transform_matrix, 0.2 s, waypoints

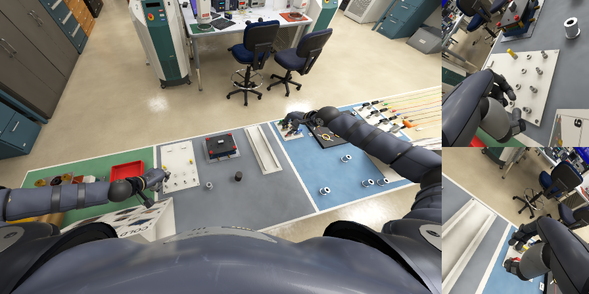R 576 -337 152, 0 0 -100, 97 24 0, 25, tips 15 27 125, 24 67 126, 6 66 125, -10 40 66, -22 39 60. L 332 266 52, 0 0 -100, -86 51 0, 7, tips 17 -30 106, 18 -61 107, 6 -43 73, -10 -40 66, -21 -39 59. Base. Head 0 59. Camera 119 0 734, 52 0 -85, -1 -100 0
right matrix: -0.245 0.970 0.003 0.576 0.970 0.245 -0.002 -0.337 -0.003 0.002 -1.000 0.152; gripper: 0.025; thumb: 0.015 0.027 0.125; index: 0.024 0.067 0.126; middle: 0.006 0.066 0.125; ring: -0.010 0.040 0.066; little: -0.022 0.039 0.060
left matrix: -0.509 -0.861 0.002 0.332 -0.861 0.509 -0.004 0.266 0.002 -0.004 -1.000 0.052; gripper: 0.007; thumb: 0.017 -0.030 0.106; index: 0.018 -0.061 0.107; middle: 0.006 -0.043 0.073; ring: -0.010 -0.040 0.066; little: -0.021 -0.039 0.059
base: 0.000 0.000 0.000
head: -0.006 1.023

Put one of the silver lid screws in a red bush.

right matrix: -0.245 0.970 0.003 0.576 0.970 0.245 -0.002 -0.337 -0.002 0.003 -1.000 0.152; ring: -0.010 0.040 0.065; little: -0.021 0.039 0.060
left matrix: -0.509 -0.861 0.003 0.332 -0.861 0.509 -0.004 0.265 0.002 -0.004 -1.000 0.052; gripper: 0.006; thumb: 0.017 -0.031 0.107; index: 0.018 -0.062 0.108; middle: 0.006 -0.043 0.074
